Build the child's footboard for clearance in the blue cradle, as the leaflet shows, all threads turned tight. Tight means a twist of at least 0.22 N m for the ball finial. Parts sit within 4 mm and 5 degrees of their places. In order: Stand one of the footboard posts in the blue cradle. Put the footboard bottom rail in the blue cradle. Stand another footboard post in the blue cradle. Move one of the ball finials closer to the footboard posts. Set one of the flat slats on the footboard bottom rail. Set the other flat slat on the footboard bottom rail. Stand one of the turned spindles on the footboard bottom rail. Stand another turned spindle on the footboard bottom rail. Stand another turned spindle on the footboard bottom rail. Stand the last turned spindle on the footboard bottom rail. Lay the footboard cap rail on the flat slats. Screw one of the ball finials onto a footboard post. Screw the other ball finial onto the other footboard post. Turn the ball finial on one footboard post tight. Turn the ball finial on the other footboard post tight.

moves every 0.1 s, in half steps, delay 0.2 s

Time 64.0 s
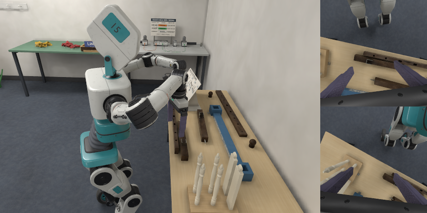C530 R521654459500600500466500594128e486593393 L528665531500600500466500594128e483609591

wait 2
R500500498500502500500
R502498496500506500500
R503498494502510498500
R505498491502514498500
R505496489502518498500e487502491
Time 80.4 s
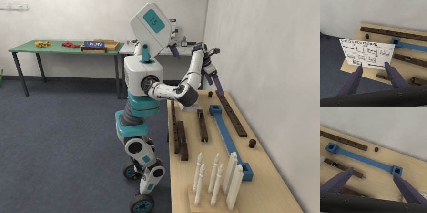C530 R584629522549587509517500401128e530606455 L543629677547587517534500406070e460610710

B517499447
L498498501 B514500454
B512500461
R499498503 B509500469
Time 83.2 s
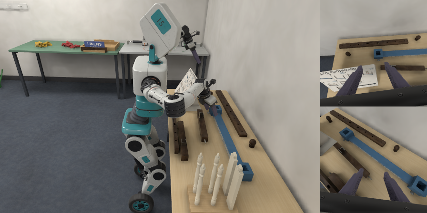C530 R585674534541584536555509417065e517615444 L579629655550587504508500400070e512610707

R509562569505468493500e554510529
R508562567504468494500
R506558562504470494500
R506556557504470494500
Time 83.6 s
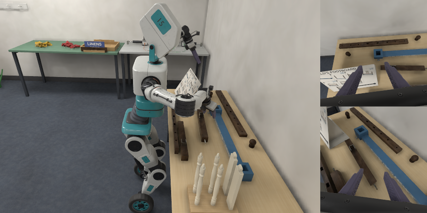C530 R587688549534580549574509433065e529617450 L579629655550587504508500400070e512610707

R506556557504470494500
R505556556504470494500
R504556554504470494500e545526543
R502558555504470494500
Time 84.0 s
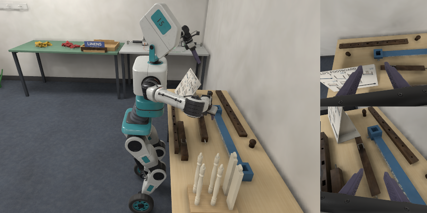C530 R588701562525578557588507453065e541623458 L579629655550587504508500400070e513610707

R502560555503468492500
R504560554503470492500
R504558554504472494500
R502556550502476495500
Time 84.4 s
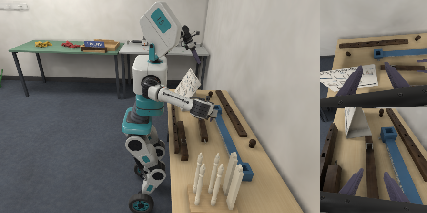C530 R588714575514576564597503476065e550630468 L579629655550587504508500400070e512610708

R502546541502484495500
R501534530500490496500
R502520517
R502510508
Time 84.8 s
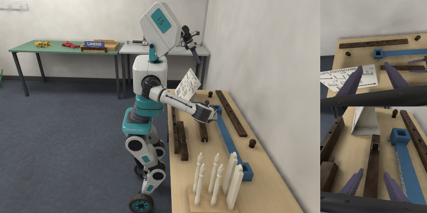C530 R589726585506574567600500491065e555643478 L579629655550587504508500400070e512610708

R501504502500500500500
R500502500
hold
hold
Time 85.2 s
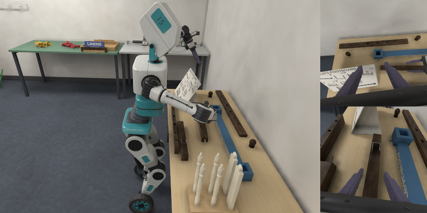C530 R589728587505575566600499493065e556645481 L579629655550587504508500400070e512610708

R500506504
R500512513
R499524525
R501534533501500502500
R501544539
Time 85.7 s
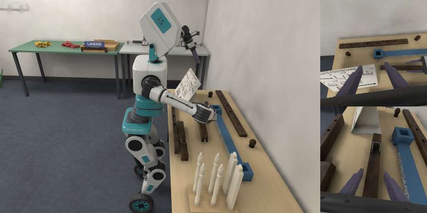C530 R589729588505575566600500492065e557646482 L579629655550587504508500400070e512610708

R505546542
R503536534
R502524523
R501512511
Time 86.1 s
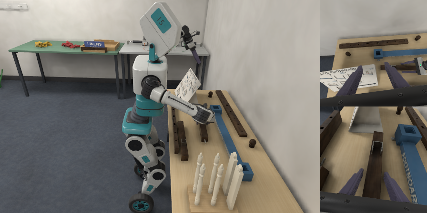C530 R589738596504574567600501493065e558653491 L579629655550587504508500400070e512610708

R501504502
R502500499
hold
R500500500500500500460
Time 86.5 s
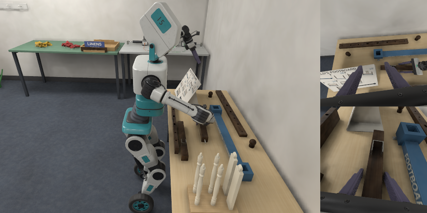C530 R590742600505574567600500493065e558656495 L579629655550587504508500400070e512610708

R500500500500500500460
R500500500500500500460
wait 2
R500500500500500500460
R500500500500500500490
R500500500500500500490
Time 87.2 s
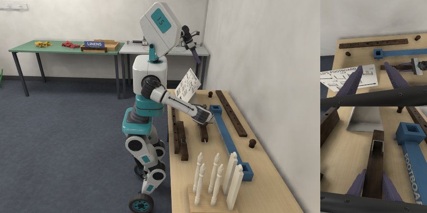C530 R590742600505574567600500493045e558656495 L579629655550587504508500400070e512610708

R500500500500500500490
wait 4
R500492500
R500482500
R503464501
R500450500
R502442490497500499500
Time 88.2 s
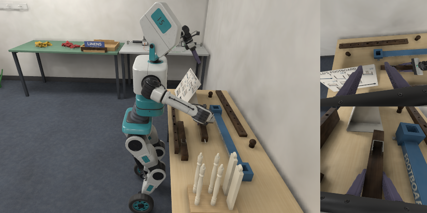C530 R590740599505574567600500492045e559654494 L579629655550587504508500400070e512610708

R506442479494500501500
R512444461487500502500
R517446443481502502500
R520448428475502503500e501434479
